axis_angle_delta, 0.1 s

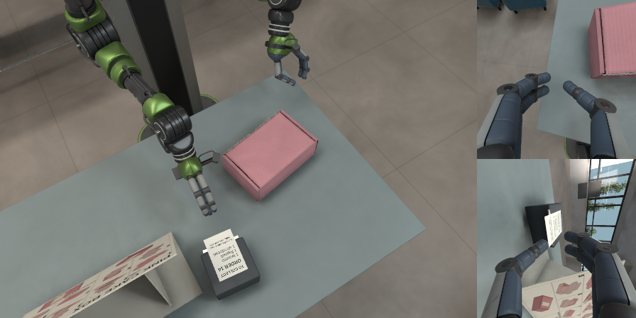R 588 -265 120, 91 -24 -33, 32 -9 94, 24, tips 0 -21 146, 12 20 146, -12 20 146. L 436 198 141, 53 14 -84, -8 -97 -21, 20, tips 0 19 146, 12 -17 146, -12 -18 146. Base. Camera 927 -395 1004, -40 28 -87, 64 77 -4

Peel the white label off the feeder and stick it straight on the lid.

right position: 0.7 -0.6 -0.4; rotation: 0.24 0.35 -0.91 1.1; gripper: 2.4; thumb: 0.0 0.0 0.0; index: 0.0 0.0 0.0; middle: 0.0 0.0 0.0
left position: 0.0 0.0 -0.1; rotation: 0.84 0.48 0.27 0.3; gripper: 2.0; thumb: 0.0 0.0 0.0; index: 0.0 0.0 0.0; middle: 0.0 0.0 0.0
base: 0.0 0.0 0.0
